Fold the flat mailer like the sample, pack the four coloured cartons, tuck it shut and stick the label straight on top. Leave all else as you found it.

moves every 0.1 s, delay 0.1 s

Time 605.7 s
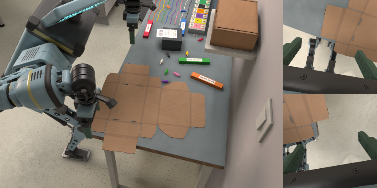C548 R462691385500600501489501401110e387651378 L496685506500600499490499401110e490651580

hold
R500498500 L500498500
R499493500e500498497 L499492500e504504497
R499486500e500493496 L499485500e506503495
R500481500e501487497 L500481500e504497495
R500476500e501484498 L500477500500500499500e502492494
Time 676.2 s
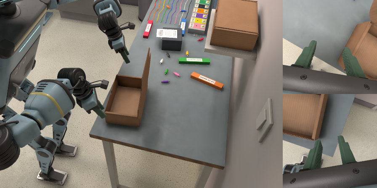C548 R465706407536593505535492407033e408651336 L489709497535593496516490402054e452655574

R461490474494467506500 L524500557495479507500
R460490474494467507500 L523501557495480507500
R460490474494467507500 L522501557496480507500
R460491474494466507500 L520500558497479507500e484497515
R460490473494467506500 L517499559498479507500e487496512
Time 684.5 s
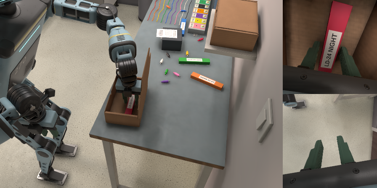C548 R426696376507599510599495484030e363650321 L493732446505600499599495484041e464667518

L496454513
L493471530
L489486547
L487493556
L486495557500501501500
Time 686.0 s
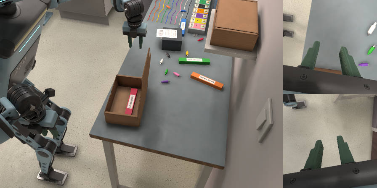C548 R426696377507599510599494484030e363651321 L499709519502600499598498482041e449655579

L522500553500500501500e488497514
L521500554e489496512
L522498555
L521499554501501500500
L521499554
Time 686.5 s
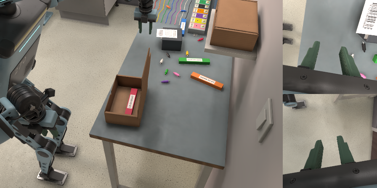C548 R426696376507599510599494484030e363650321 L511709549501600499598499482041e442654586

L521499555
L521499554500500500500
L519499550
L512499531
L505500510501501500500
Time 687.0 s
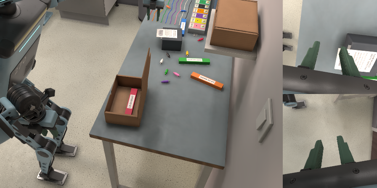C548 R426696377507599510599495484030e363650321 L521709579500600499598500481041e444655584

hold
hold
hold
hold
B503502500
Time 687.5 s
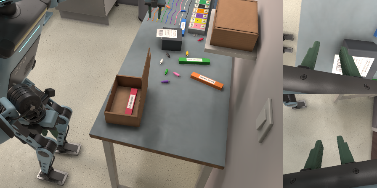C548 R426696377507599510599495484030e363650321 L522709581500600500598500480041e445655583

B512507500
B524514500
L503503501 B535521500
R504501501499500501500 B544527500
B549530500
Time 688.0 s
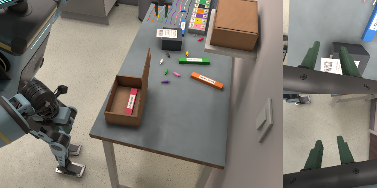C548 R438696381507599510599494484030e373651324 L535708586500600500598500480041e455655586

B550531500
B548529500
B543525499
B534520499
B522514500
